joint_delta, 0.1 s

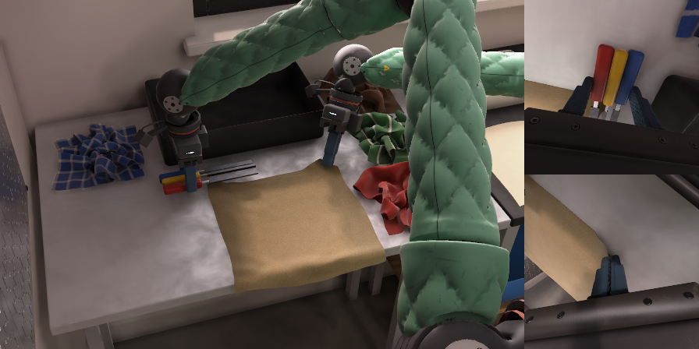R joints 93 4 -95 76 -57 79 11, 727 279 23, -42 27 -87, 72 -48 -50, 2. L joints 126 -10 128 105 58 55 29, 686 580 36, 0 0 -100, 98 21 0, 54. Torso joints 549. Camera -356 519 943, 75 -7 -66, -9 -100 0

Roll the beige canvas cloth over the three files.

R500500500500500500500499 L517476500530501503497460
